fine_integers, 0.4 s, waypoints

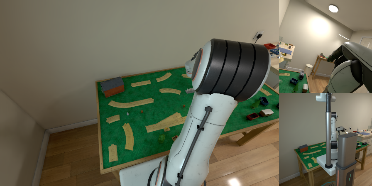R 420 -540 1145, 1 -68 -73, -36 -68 64, 97, tips 21 -16 175, 22 143 178, 9 62 105, -14 57 94, -30 56 85. Base. Head -16 47. Camera 18 133 1617, 66 -19 -73, -27 -96 0
42022,-53989,114501,23567,-4279,1841,9695,2141,-1579,17518,2185,14313,17791,858,6179,10535,-1378,5729,9359,-3046,5573,8460,0,0,0,-2747,8174

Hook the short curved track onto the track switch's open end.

47708,-53577,107408,25345,1722,-1170,9745,2120,-1548,17527,2172,14839,17593,860,6193,10505,-1381,5741,9342,-2968,5533,8542,48,-49,11,-2747,8174
